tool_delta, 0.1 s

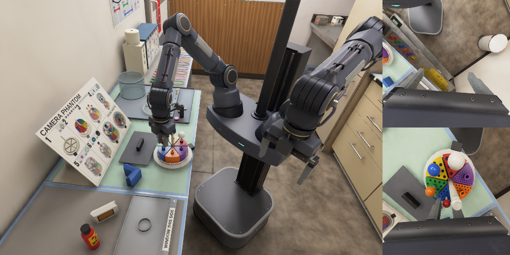R -96 649 687, 0 100 0, 76 0 -65, 24. L 262 451 398, 0 100 0, 64 0 -77, 110. Base. Camera 758, 2 63 77, 100 -4 0

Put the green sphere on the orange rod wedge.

R500500495500500500500 L500500500
